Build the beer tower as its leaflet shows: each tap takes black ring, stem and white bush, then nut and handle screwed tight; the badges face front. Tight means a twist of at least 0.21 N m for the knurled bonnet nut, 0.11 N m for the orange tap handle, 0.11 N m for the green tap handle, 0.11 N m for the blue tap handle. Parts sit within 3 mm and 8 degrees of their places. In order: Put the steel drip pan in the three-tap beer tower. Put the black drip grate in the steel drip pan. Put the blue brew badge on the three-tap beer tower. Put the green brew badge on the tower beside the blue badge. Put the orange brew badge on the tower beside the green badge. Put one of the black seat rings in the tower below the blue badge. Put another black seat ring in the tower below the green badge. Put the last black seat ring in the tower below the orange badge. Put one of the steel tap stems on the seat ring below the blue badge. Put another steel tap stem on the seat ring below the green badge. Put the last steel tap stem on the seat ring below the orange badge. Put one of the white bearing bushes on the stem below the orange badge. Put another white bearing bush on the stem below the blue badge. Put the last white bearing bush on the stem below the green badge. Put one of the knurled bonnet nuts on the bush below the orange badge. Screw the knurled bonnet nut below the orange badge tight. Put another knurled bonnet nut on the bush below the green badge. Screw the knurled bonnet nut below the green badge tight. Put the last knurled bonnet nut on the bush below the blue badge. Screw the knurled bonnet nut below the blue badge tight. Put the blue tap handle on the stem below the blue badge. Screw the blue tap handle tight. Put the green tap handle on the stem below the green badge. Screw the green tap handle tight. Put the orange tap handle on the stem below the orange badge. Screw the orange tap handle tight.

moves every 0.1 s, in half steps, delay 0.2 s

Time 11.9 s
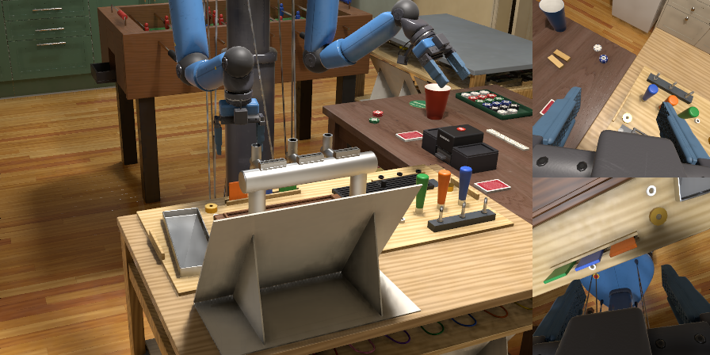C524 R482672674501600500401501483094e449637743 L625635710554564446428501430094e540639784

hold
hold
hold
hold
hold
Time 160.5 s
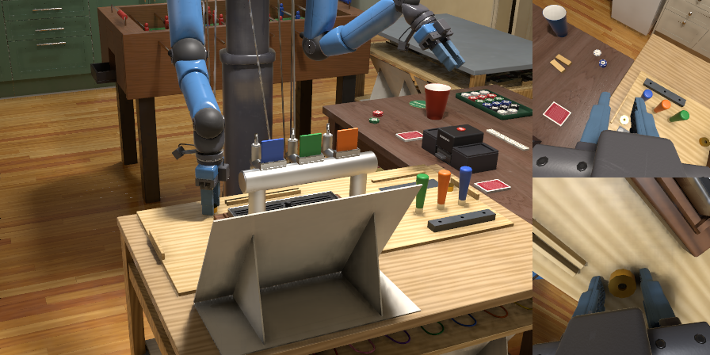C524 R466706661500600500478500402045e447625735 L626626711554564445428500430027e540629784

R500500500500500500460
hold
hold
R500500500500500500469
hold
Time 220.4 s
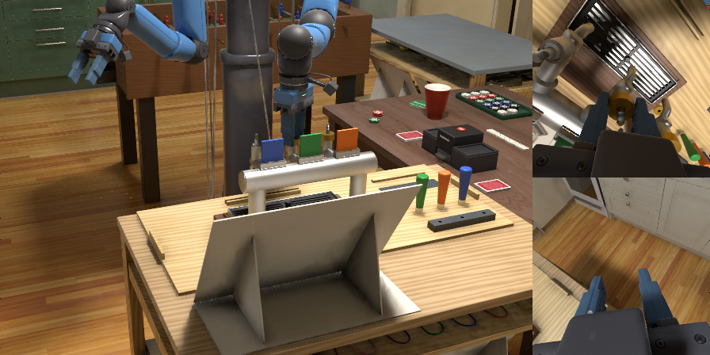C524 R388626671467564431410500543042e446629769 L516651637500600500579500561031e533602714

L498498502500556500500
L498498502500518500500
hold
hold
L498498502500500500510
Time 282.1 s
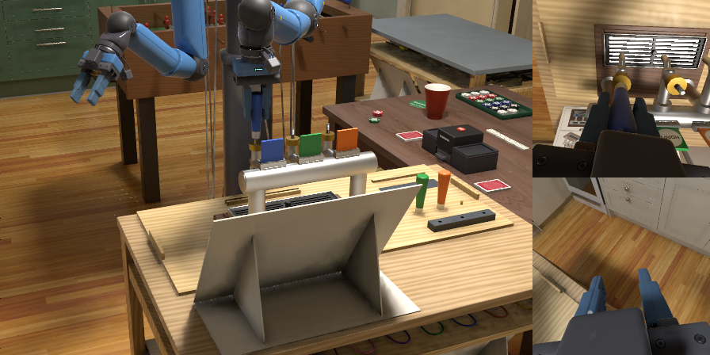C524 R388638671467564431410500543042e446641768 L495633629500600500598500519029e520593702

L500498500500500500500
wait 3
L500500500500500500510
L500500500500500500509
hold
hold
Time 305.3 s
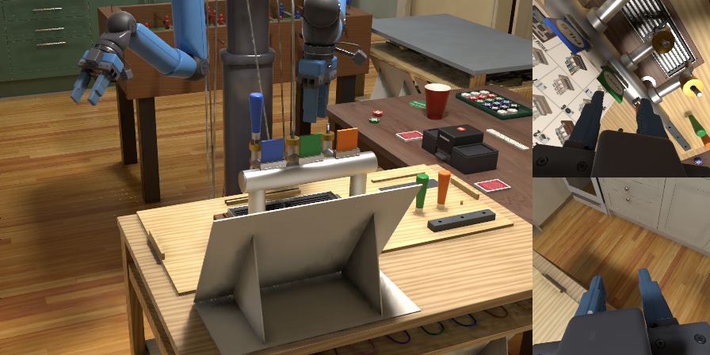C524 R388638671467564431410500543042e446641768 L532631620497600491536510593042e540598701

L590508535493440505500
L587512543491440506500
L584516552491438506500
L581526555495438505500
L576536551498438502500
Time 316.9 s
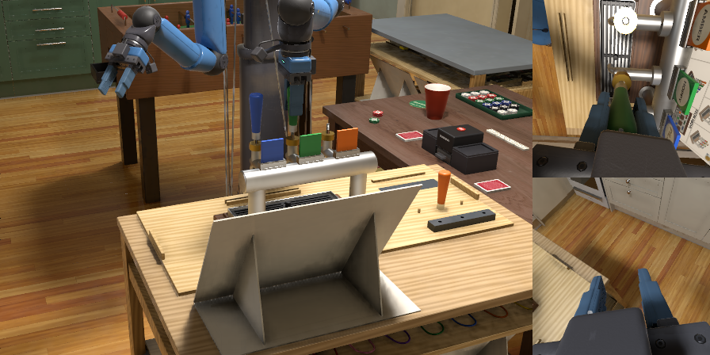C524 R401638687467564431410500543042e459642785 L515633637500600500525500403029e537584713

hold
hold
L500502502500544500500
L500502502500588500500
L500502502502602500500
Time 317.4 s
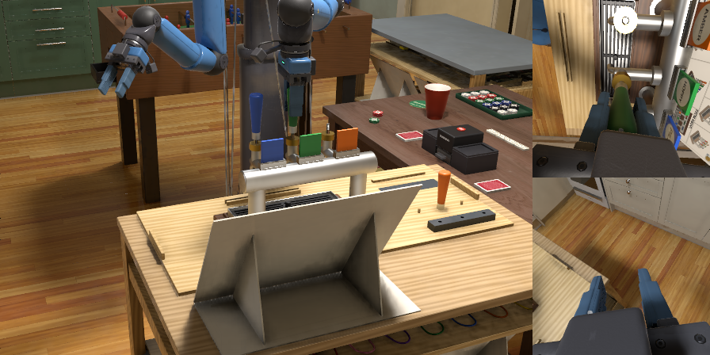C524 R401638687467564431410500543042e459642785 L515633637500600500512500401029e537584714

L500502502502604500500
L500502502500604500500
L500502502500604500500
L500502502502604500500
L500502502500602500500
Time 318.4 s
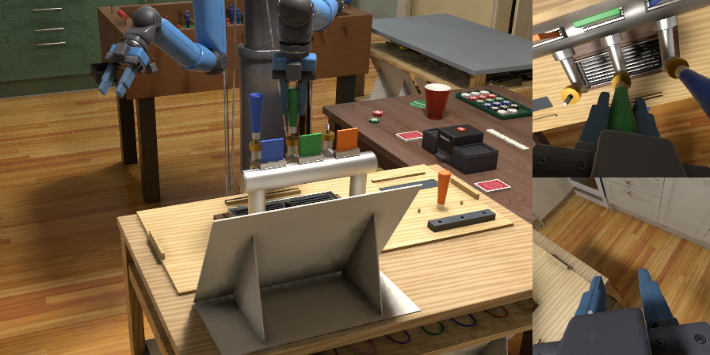C524 R401638687467564431410500543042e459642785 L515633637500600500404500527029e537585714

L500502502500604500500
L498502502500604500500
L498502502500602500500
L500502502500602500500
L500502502500604500500
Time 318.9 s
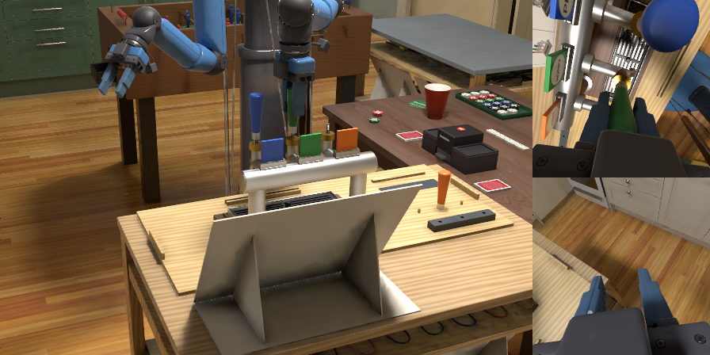C524 R401638687467564431410500543042e459642785 L516633637500600500469500595029e537585714

L500502502500604500500
L500502502500602500500
L500502502500602500500
L500502502500604500500
L500502502500604500500
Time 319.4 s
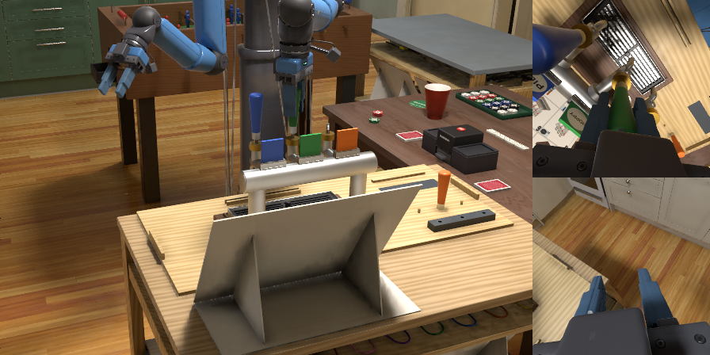C524 R401638687467564431410500543042e459642785 L516633637500600500562500579029e537585714

L500502502500596500500
L500502502500558500500
L500502502500520500500
hold
hold
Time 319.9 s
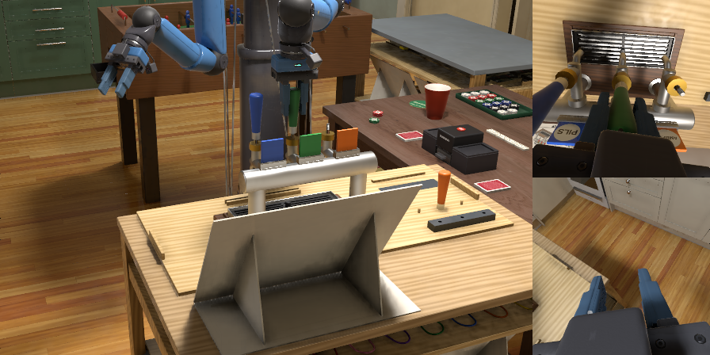C524 R401638687467564431410500543042e459642785 L515633637500600500597500524029e537585714

L500498500500500500500
hold
hold
hold
L500500502500500500510
L500500502500500500509
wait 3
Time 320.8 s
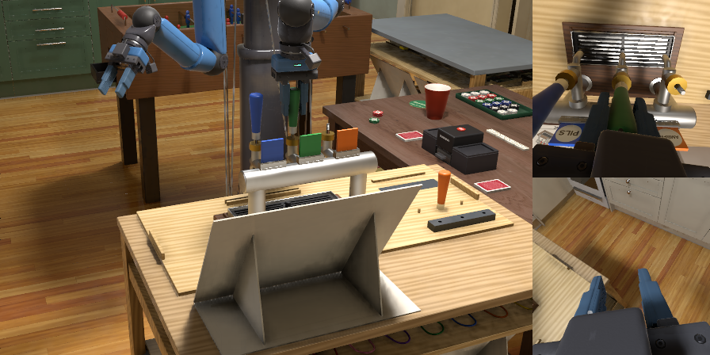C524 R401638687467564431410500543042e459642785 L515633637500600500597500523029e537584714

L500498500
L500498500500496500500
L500500500500462500500
L500502502500420500500
L500500502500400500500
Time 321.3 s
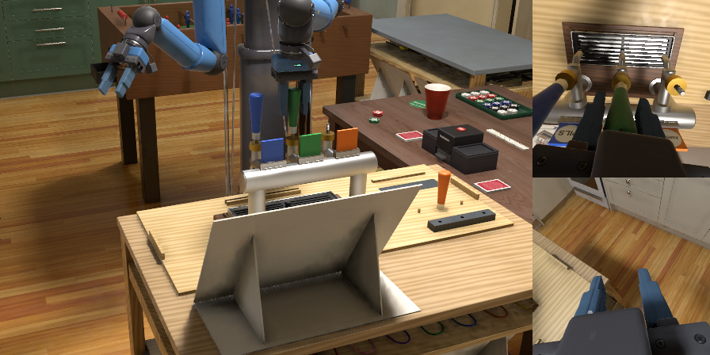C524 R401638688467564431410500543042e459642785 L515633637500600500596500528038e537585714

L500498502500396500500
L500498500500394500500
L500500500500394500500
L500500500500394500500
L500500500500394500500
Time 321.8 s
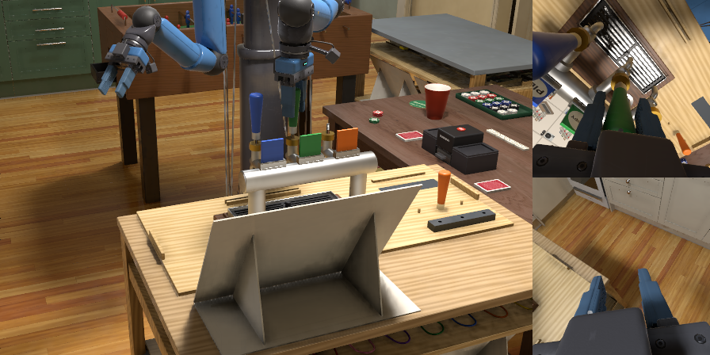C524 R401638688467564431410500543042e459642785 L515633637500600500523500597038e537585714

L500500500500396500500
L500498502500396500500
L500498502500394500500
L500500500500394500500
L500500500500396500500
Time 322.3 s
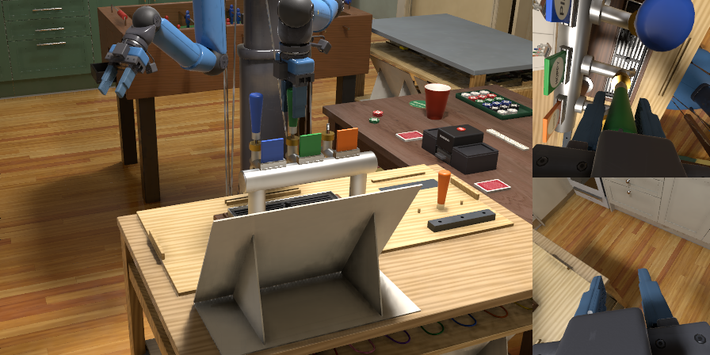C524 R401638687467564431410500543042e459642785 L515633638500600500437500578038e537585714

L500500500500394500500
L500500502500394500500
L500498502500396500500
L500498500500396500500
L500498500500394500500
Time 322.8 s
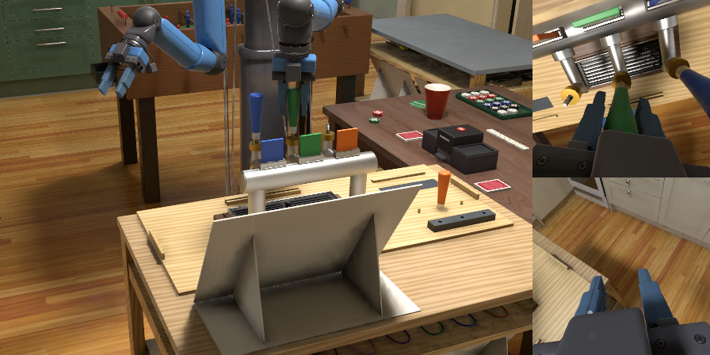C524 R401638687467564431410500543042e459642785 L515634638500600500401500489038e537585714

L500500500500394500500
L500500500500394500500
L500500500500394500500
L500500502500394500500
L500500502500394500500
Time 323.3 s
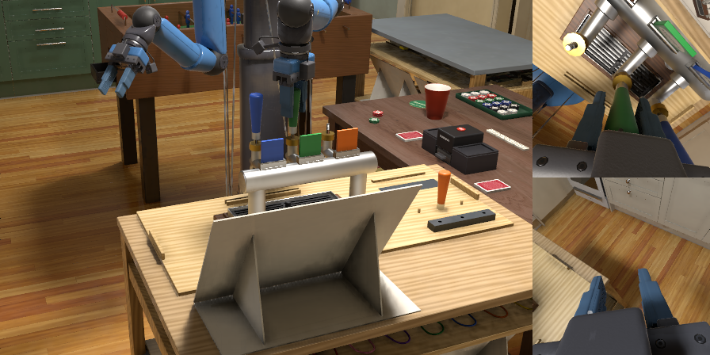C524 R401638687467564431410500543042e459642785 L515633637500600501457501410038e537584713

L500500500500396500500
L500500500498396500500
L500498500498398500500
L500500502500430500500
L500498500500472500500
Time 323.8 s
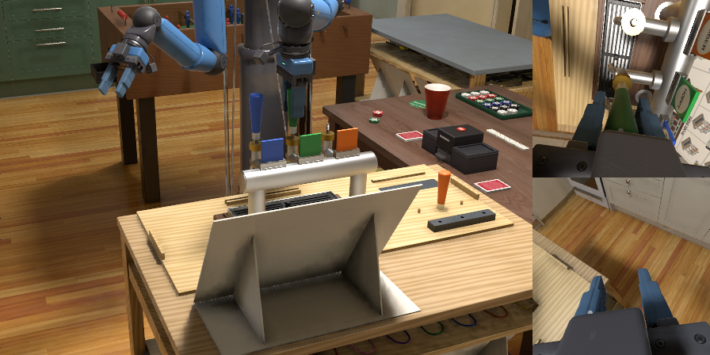C524 R401638687467564431410500543042e459642785 L515634638500600500552500415038e537585714

hold
hold
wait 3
L498500500
hold
hold
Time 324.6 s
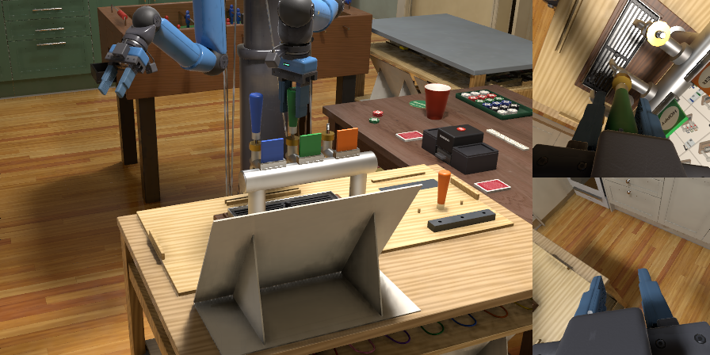C524 R401638687467564431410500543042e459642785 L515634637500600500570500428038e537585714

hold
L500498500500500500485
hold
hold
hold
hold
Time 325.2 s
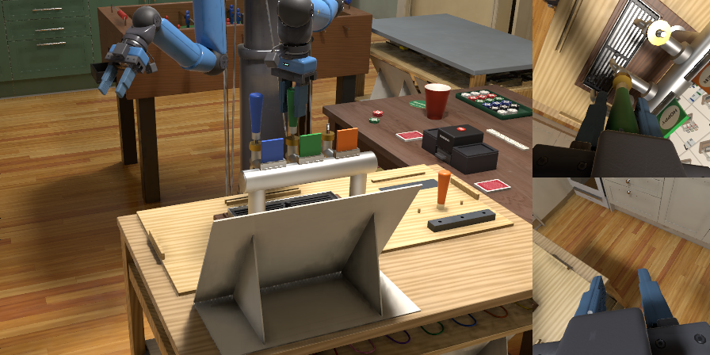C524 R401638687467564431410500543042e459642785 L515633637500600500570500428029e537585714

hold
L500500502500516500492
L500500502500558500500
L500500502500592500500
L500500502500604500500
L500500502500606500500
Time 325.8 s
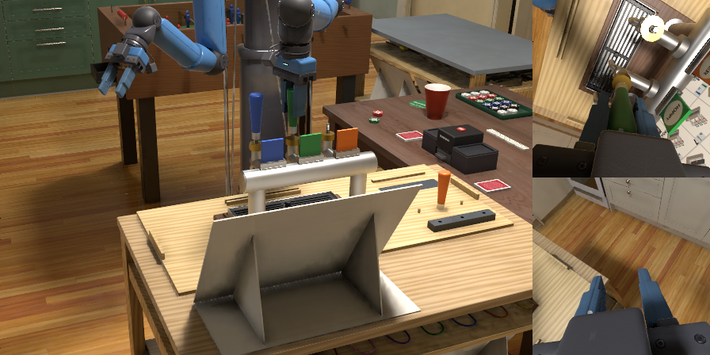C524 R401638687467564431410500543042e459642785 L515633637500600500546500411029e537584714

L498500502500606500500
L498500502500606500500
L500500502500606500500
L500500500500604500500
L500500500500604500500
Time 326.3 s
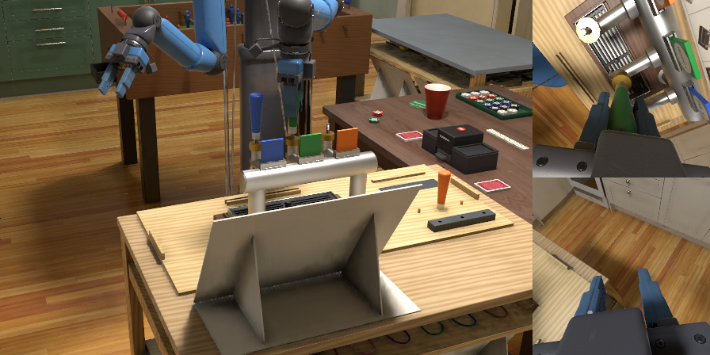C524 R402638687467564431410500543042e459642785 L515633637500600500449500414029e537584714

L498500500500606500500
L498500500500606500500
L498500500500606500500
L498500502500606500500
L498500502500606500500
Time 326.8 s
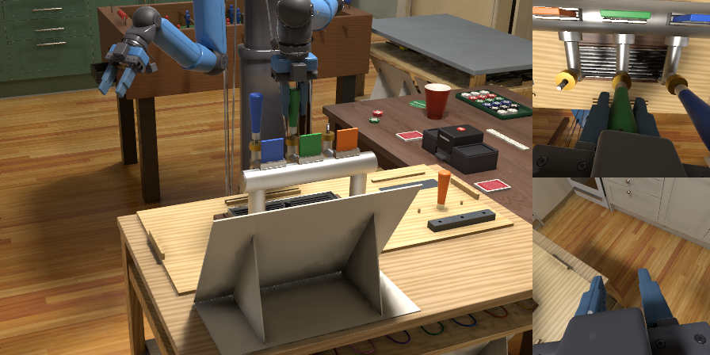C524 R402638687467564431410500543042e459642785 L515634637501600500400501497029e537584713

L498500500500606500500
L498500500500606500500
L498500502500604502500
L498500502500604500500
L498500502500606500500
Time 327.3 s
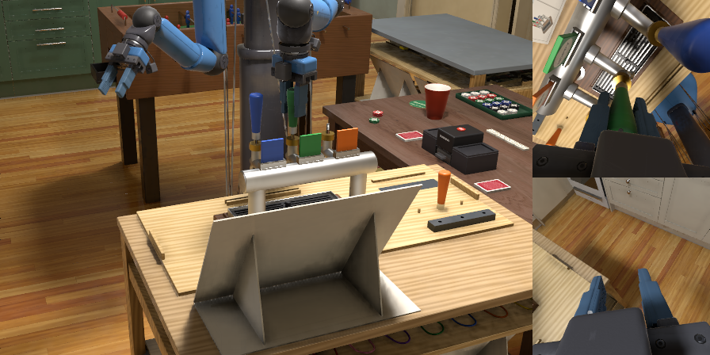C524 R402638687467564431410500543042e459642785 L515634637501600500444501583029e537585714

L498500502500606500500
L498500502500606500500
L498500502500606500500
L498500502500606500500
L498500502500606500500
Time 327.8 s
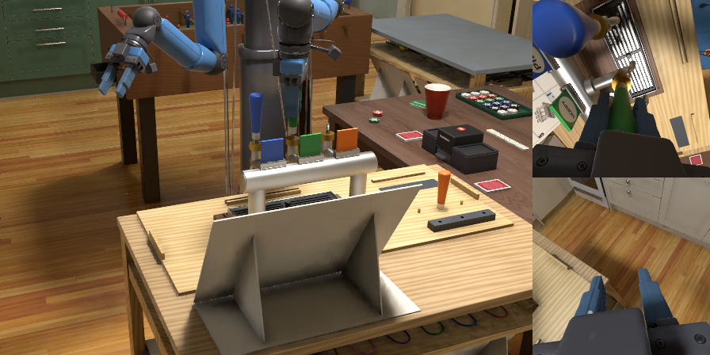C524 R401638687467564431410500543042e459642785 L515634637500600499540501592029e537585714

L498500502500606500500
L498500502500588500500
L498500502500546500500
L498500502500514500500
hold
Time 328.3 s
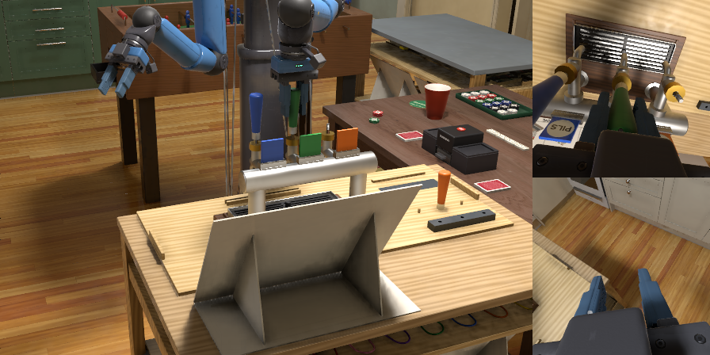C524 R401638687467564431410500543042e459642785 L515634637500600500596500526029e537585714

hold
L498500502500498500510
L498500502500498500509
hold
hold
hold
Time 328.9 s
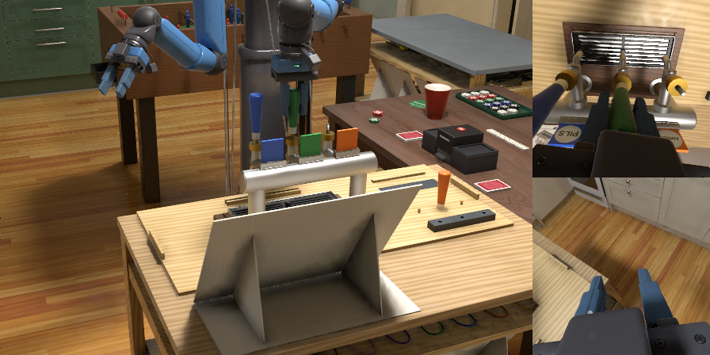C524 R401638687467564431410500543042e459642785 L515634637500600500597500524039e537585714

hold
L502500500500484500500
L502500500500442500500
L502498500500408500500
L500498500500396500500
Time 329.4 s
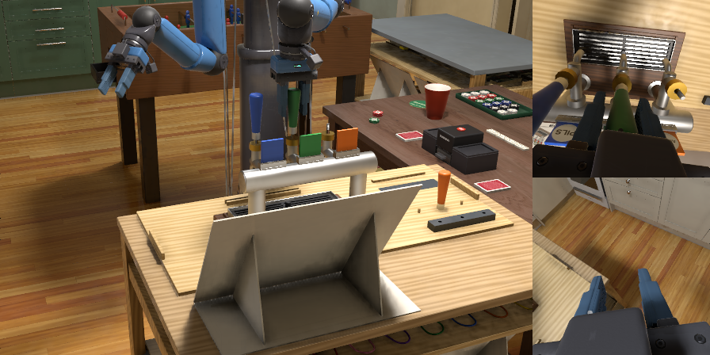C524 R401638687467564431410500543042e459642785 L515634637500600500590500543038e537585714

L500498500500394500500
L500500500500394500500
L500500500500394500500
L500500500500396500500
L500498502500396500500
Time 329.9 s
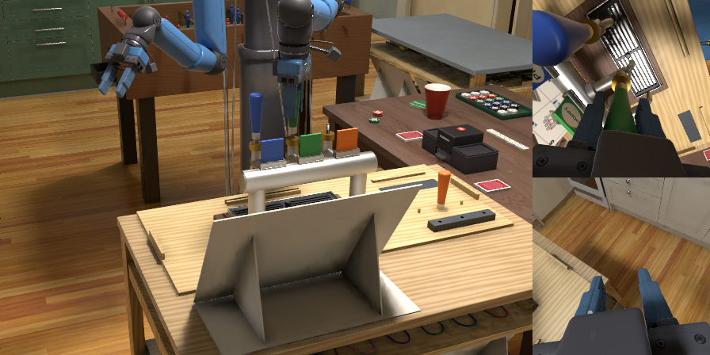C524 R401638688467564431410500543042e459642785 L515634637500600500512500599038e537585714

L500498502500394500500
L500500500500394500500
L500500500500394500500
L500498500500394500500
L500500500500396500500
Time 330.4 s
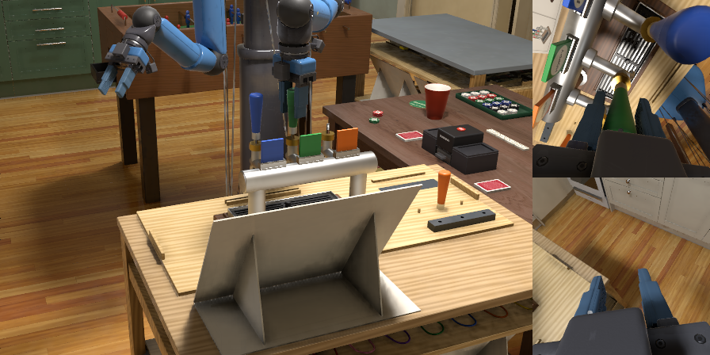C524 R401638688467564431410500543042e459642785 L515634637500600500423501564038e537585714

L500500502500396500500
L500500502500394500500
L500500500500394500500
L500498500500394502500
L500498500500394502500
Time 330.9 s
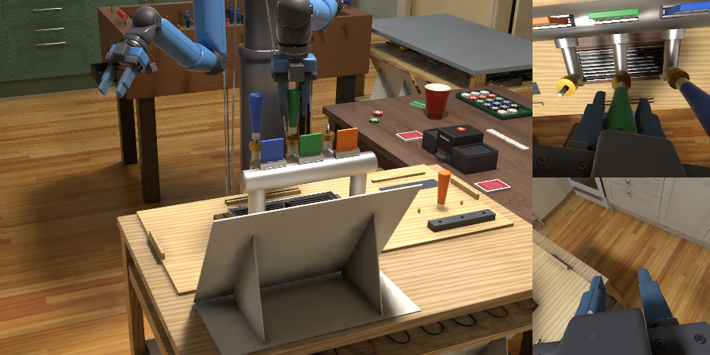C524 R401638687467564431410500543042e459642785 L515634637501600500405501469038e537584714

L500500502500396500500
L500500502500396500500
L500500500500394500500
L500500500500394500500
L500498500500396500500
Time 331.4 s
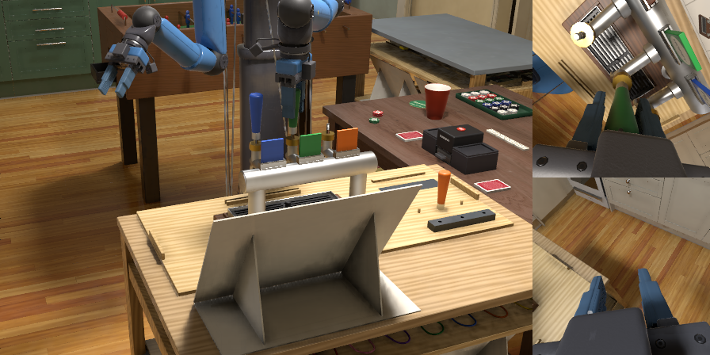C524 R401638687467564431410500543042e459642785 L515634637500600500476500403038e537584713

L500500500500396500500
L500500500500394500500
L500500502500410500500
L500498500500452500500
hold
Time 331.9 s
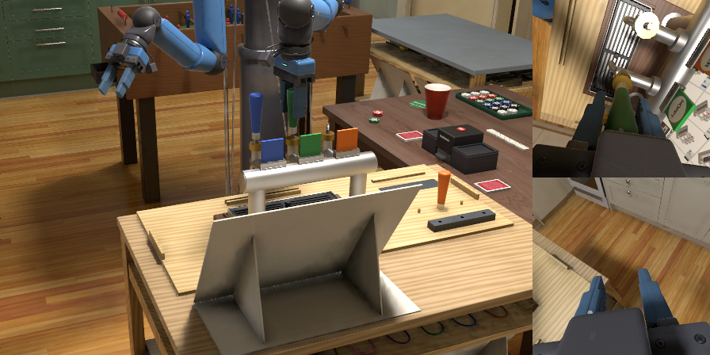C524 R401638687467564431410500543042e459642785 L515634637500600500568501427038e537585714

hold
L500500502
hold
hold
L500498500500500500485
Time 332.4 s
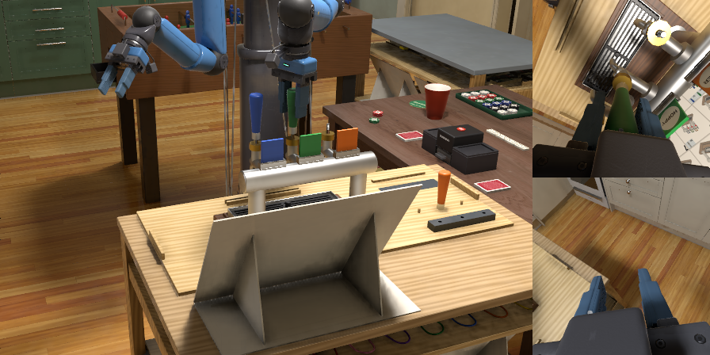C524 R401638687467564431410500543042e459642785 L515634637500600500570501428038e537585714

hold
L500500500
hold
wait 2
L500500502500516500492
L500500502500558500500
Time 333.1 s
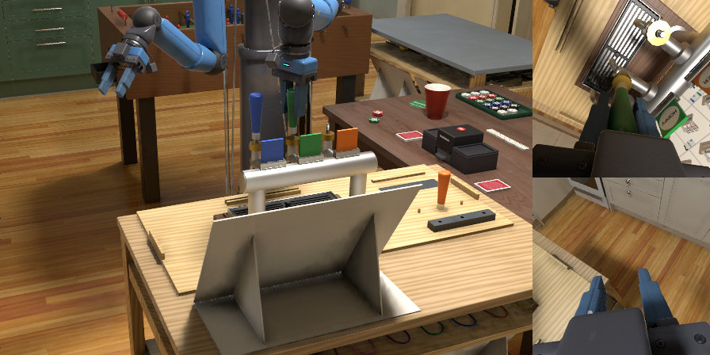C524 R401638687467564431410500543042e459642785 L515634637499600500570501428029e537584713

L498500502500592500500
L498500502500604500500
L498500500500606500500
L498500500500606500500
L498500502500606500500
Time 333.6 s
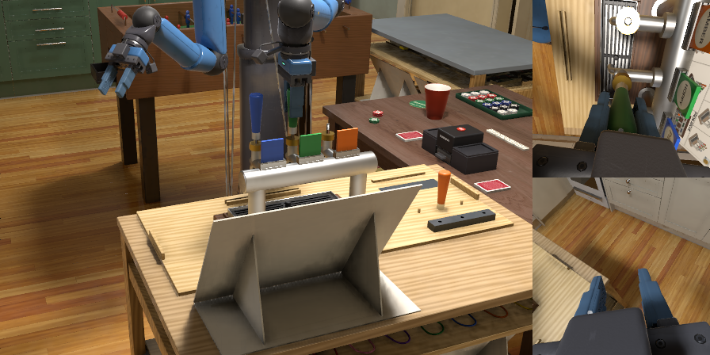C524 R402638687467564431410500543042e459642785 L515634637500600501507501400029e537584713

L498500502500606500500
L498500502500604500500
L498500502500604500500
L498500502500606502500
L498500502500606502500
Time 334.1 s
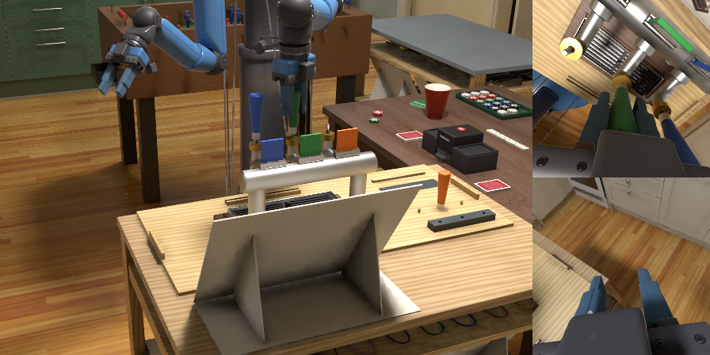C524 R402638687467564431410500543042e459642785 L515634637501600500414501448029e537584714

L498500500500606500500
L498500500500606500500
L498500500500606502500
L498500502500606502500
L498500502500606502500
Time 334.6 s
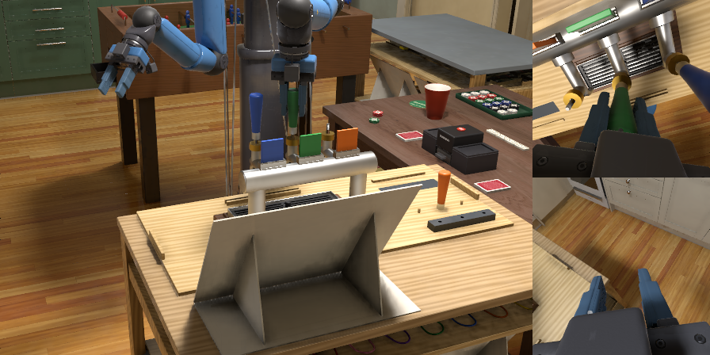C524 R402638687467564431410500543042e459642785 L515634637501600500407501536029e537584713

L498500502500604502500
L498500502500604500500
L498500502500606500500
L498500502500606500500
L498500502500606500500
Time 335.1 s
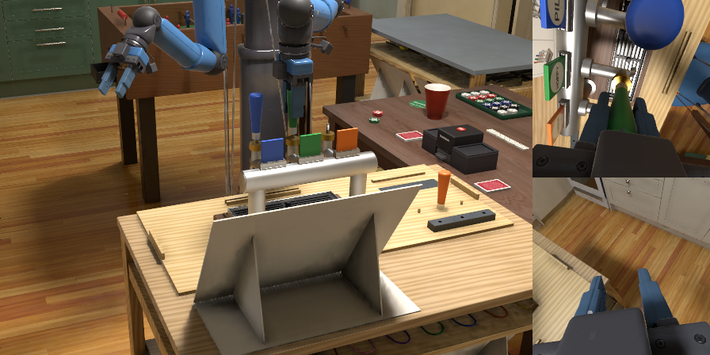C524 R401638687467564431410500543042e459642785 L515634637501600499480501598029e537585714

L498500502500606500500
L498500502500606500500
L498500502500604500500
L498500502500604500500
L500500502500590500500
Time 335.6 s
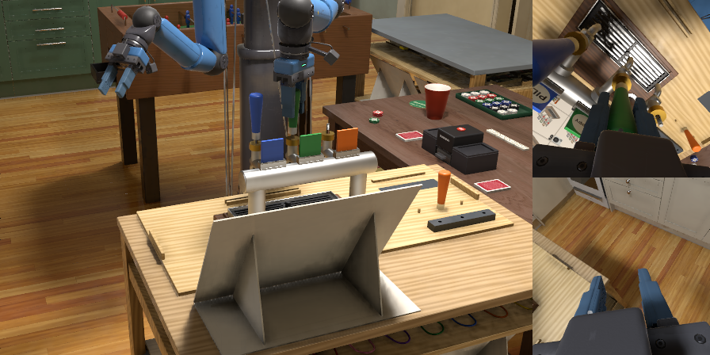C524 R402638687467564431410500543042e459642785 L515634637500600499579500561029e537585714

L500500502500548500500
L498500502500514500500
hold
hold
L500498502
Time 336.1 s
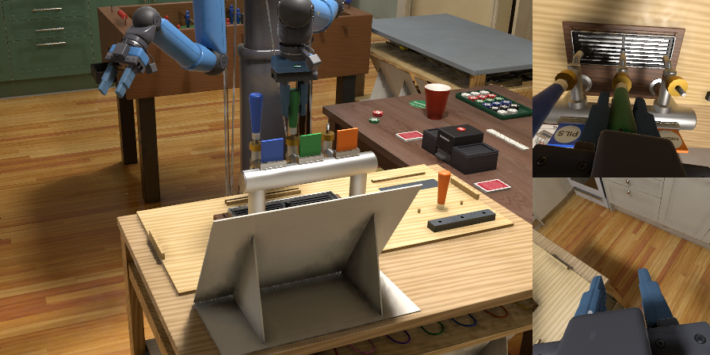C524 R401638687467564431410500543042e459642785 L515634637500600500597500524029e537585714

hold
hold
hold
L500498502500500500500
hold
hold
hold
L500498502500500500510
L500498502500500500509
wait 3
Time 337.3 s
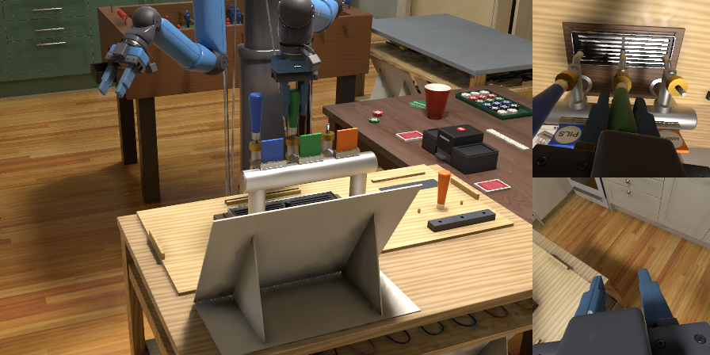C524 R401638687467564431410500543042e459642785 L515634637500600500597500524029e537585714

hold
L500500500500494500500
L500502500500460500500
L500502500500422500500
L500500500500404500500
